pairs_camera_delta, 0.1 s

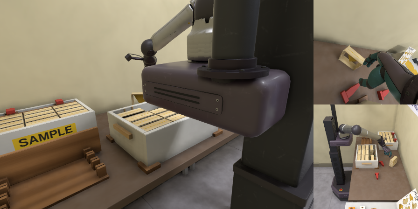R -44 -95 977, 4 94 34, -4 -33 94, 46, tips 15 16 124, 23 77 125, 6 78 125, -10 41 66, -22 39 60. Base. Camera 1145, -5 -95 -31

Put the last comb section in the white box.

position x=-39 y=-3 z=+52 rotation rx=+0.2 ry=+5.2 rz=+1.7 grip=-1 thumb thumb_x=+0 thumb_y=+0 thumb_z=+0 index index_x=+0 index_y=+0 index_z=+0 middle middle_x=+0 middle_y=+0 middle_z=+0 ring ring_x=+0 ring_y=+0 ring_z=+0 little little_x=+0 little_y=+0 little_z=+0 | base forward=+0 left=+0 turn_left=+0.0
